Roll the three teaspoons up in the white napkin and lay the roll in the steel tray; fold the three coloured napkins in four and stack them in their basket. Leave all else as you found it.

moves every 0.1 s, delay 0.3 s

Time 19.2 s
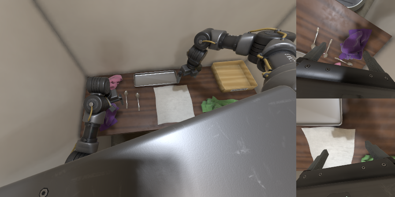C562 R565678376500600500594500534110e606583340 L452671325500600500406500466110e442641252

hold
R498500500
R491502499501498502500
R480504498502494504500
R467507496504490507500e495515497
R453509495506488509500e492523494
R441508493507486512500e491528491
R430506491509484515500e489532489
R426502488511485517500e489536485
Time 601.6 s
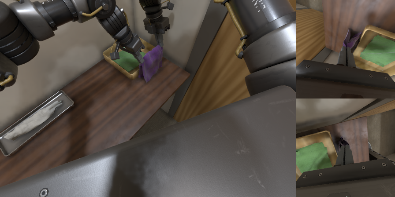C562 R517620386525596487571473435002e536527350 L494620360539592505429527565002e426550312

R486512512503499503500 L486511513502500503500
R486511512503500503500 L485511512503500504500
R486511513504500503500 L486511513503500504500
R486511513505500504500 L486512512503500505500
R486512513505500506500 L486512513504500506500
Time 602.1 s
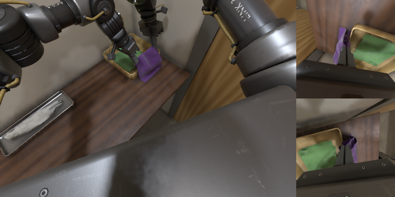C562 R510627393520598492573480435002e531534350 L487627367533594508427520566002e428551313

R485512513505500507500 L486512513505500507500
R485512513505500507500 L486511513505500507500
R485511514506500506500 L485511513505500507500e506500502
R485511513506500506500 L484511513505500507500e506501499
R485511513506500507500 L485511513505500507500e507502499
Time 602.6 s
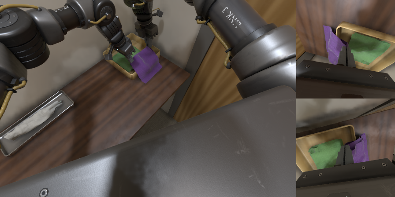C562 R503633399511599500574491433002e530540351 L480633373524596514426508567002e431553313

R485510514506500507500 L485510513505500507500
R485511514505500507500 L485510514505500507500
R484510514505500507500 L485509514506500507500
R484509514506500506500 L484509514506499507500
R484508514507500507500 L483509514506499507500
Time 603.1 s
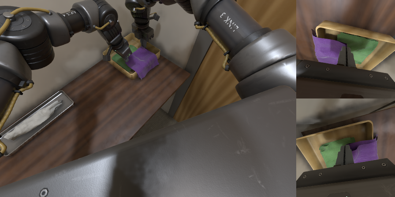C562 R495638406500600509574506433002e530546351 L472638380512597523426494567002e435554313

R483507514507500507500 L484508514506500507500
R484507515506500507500 L484507514506500507500
R483507515506500507500 L484506515506500507500
R484507515506500507500 L483507515505500507500
R484506515507500507500 L483506515506500507500
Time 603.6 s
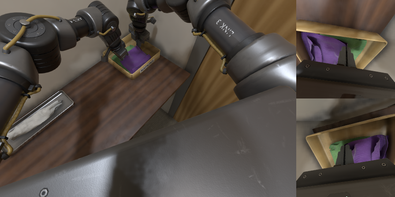C562 R487643413489597520572522434002e530552351 L464643388501595532428478565002e438557313

R484505514506500506500 L485505514506500507500
R486504512505500505500 L487504512505499506500
R489503508504500504500 L490503509503499505500
R495501505 L494501505502500503500
R499500502501500501500
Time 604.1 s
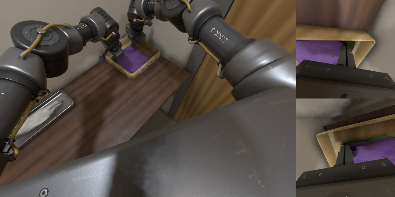C562 R478646421477593530569537438002e527559350 L455646396488590542431463562002e442562313

hold
hold
hold
R500500500500500500512 L500499500500500500512
hold
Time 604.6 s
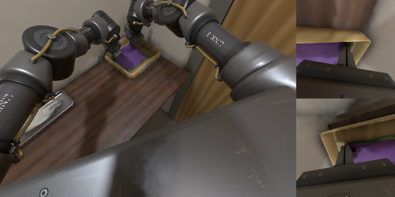C562 R477647423475591532568540438002e527560350 L454647397486589543432460562002e444563313

hold
L500500499
hold
hold
hold
hold
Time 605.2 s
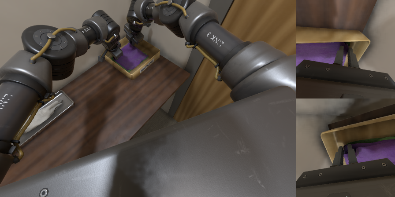C562 R477647423475591532568540438014e527561350 L454646397486589543432460562014e443563313

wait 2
R500495500 L500496501
R499491501 L499492501499500499500
R498485501499500500500 L498486501
R499482500499500499500 L498482500499500498500
R500479500498500498500 L499480499499500498500
R502480498498500498500 L501480497498500497500
R503480496498500498500 L504480496498500497500
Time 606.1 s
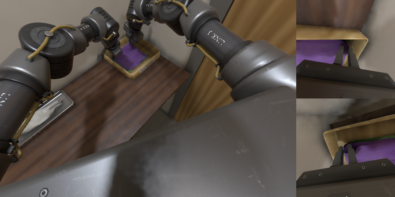C562 R476643423475592531568539438014e526557350 L453642397487590542432461562014e442560313

R505481494498500498500 L505481495498500497500
R507481493498500497500 L506482493
R508482492498500497500 L507482492499500497500e491481500
R508483490498500498500e510480502 L509483490498500497500
R509484490498500498500 L509484491498500497500
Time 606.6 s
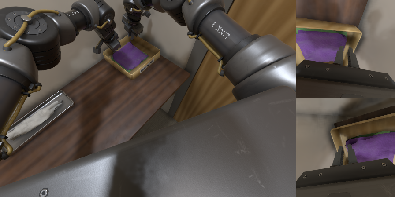C562 R478633421479594528569535437014e528548351 L455633396492591540430466563014e437552313

R509490491 L509490491
R506489495498500499500 L506490495499500499500
R503496496 L503496496
R501499498
hold
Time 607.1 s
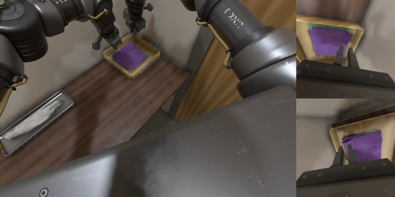C562 R482625417482595526571531436014e533540352 L459625391495592538429470564014e434546313

hold
hold
R501496494499503500524 L500495491499504500508
R501491489497507499500 L498489482497508500500e480483497
R501484482495512498500 L494482473495512501500e472476494
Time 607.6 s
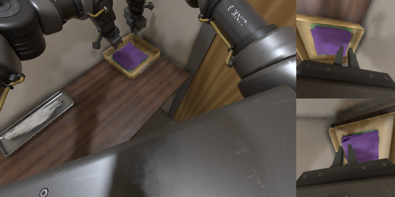C562 R483625417483595525571529436014e533539352 L459625391495593537429471564014e434546313

R501481476493515498500 L493478466494515501500e469474492
R502481474492517498500 L491479462493517501500e467475490
R502484475492518499500 L490482463493517502500
R502487476493518499500 L488487465494518502500
R502489478495518499500 L486490466495519502500
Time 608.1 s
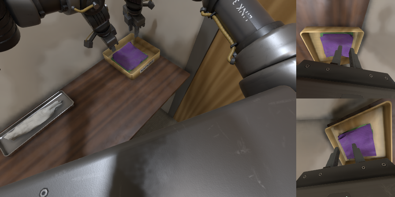C562 R484618409488597520558523422038e533532351 L457617379500595531442475578022e420535310

R501491477496518499500 L484492466496519502500
R500492477496519500500 L483493465496519503500
R501492478496519500500 L482494465497519503500
R502492478496518500500 L482494466497519503500
R501493478496518499500 L481495467497520502500
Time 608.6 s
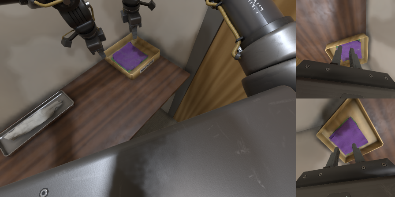C562 R484612397495599513530514406038e535528350 L450612361505597522471480594022e404527303

R500494478497518500500 L481495467496519502500e476488482
R499495479497518500500e502492498 L481496467496519502500e479488482
R500495479496518500500e501489497 L481496469497519503500
R500495479496519500500e500488496 L481497470497519503500
R500495480496519500500e502492498 L480498472497519503500
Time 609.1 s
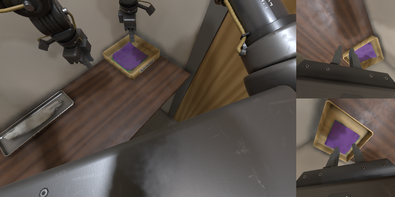C562 R484609386498600508498508400038e538525350 L441609344507599515505485599022e391521294

R499496480496519499500e501492497 L481499473497519502500
R498496481497518500500e501493498 L481499475497519502500
R498497480498518500500e502495499 L481500477497518502500
R498497481499519500500e503495499 L482499479498518502500
R498497482499520500500e502491497 L483499481499518502500
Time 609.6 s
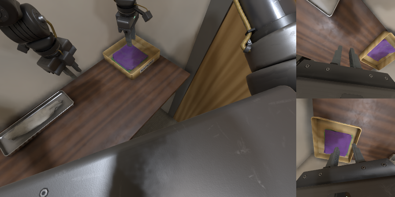C562 R484606375500600502465502406038e538520348 L431608329507599508539490591022e381518285

R497497482499519500500e502494498 L483500481500518501500
R497496481500519500500e502499500 L483501480500518501500
R497497482500519500500e501497499 L483500481500518501500
R497498482500520500500e500493497 L483500482500518502500
R497498482500520500500e499493497 L483500483499518502500
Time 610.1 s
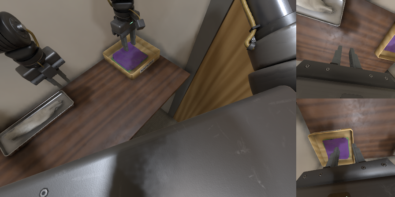C562 R483605366500600500436500423038e539518348 L422608319506600505567493574022e373517277

R497497482500519500500 L484500483499517501500
R496497483500519500500 L484500484500517501500
R496498483499520500500e498497498 L484501484500518501500
R496498483500519500500e496492495 L485501485500518502500
R496498483500519500500e496494496 L485501485499518502500
